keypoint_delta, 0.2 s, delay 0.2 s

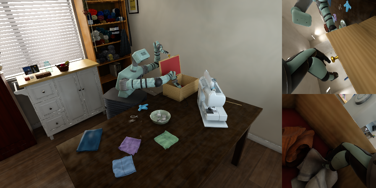R 333 799 1480, -9 99 9, 66 13 -74, 0, tips 13 28 105, 18 40 105, 3 41 105. L 255 433 1744, 82 37 -44, 43 11 90, 22, tips 13 -15 104, 13 -63 105, 5 -37 62. Base. Camera 845, -4 47 88, 100 8 0

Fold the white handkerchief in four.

R503505495517504482511500489t501518493i498489495m500496497 L500500500498500496502501504t500500500i500500500m500500500 B500500500
